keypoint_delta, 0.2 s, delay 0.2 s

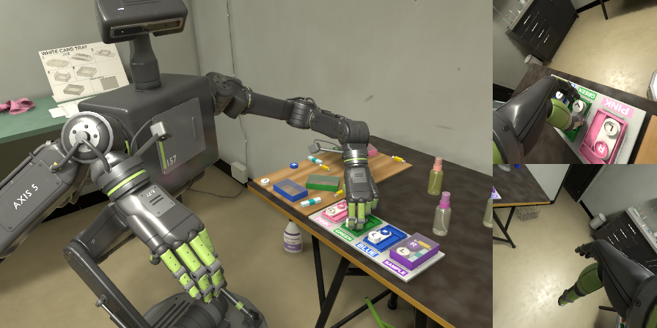R -119 372 428, 0 100 0, 85 0 -53, 96, tips 15 -12 123, 21 106 124, 4 106 125, -13 107 122, -28 104 102. L 225 586 825, 0 100 1, 3 -1 100, 32, tips 15 -23 124, 24 -71 125, 6 -69 124, -9 -41 58, -22 -40 53. Base. Camera 620, -4 44 90, 100 8 0

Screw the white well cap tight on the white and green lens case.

R499500501501499499501499499 L499500502459500487540499509t500500501i500500500m500498501r500501503l500500505 B500500500
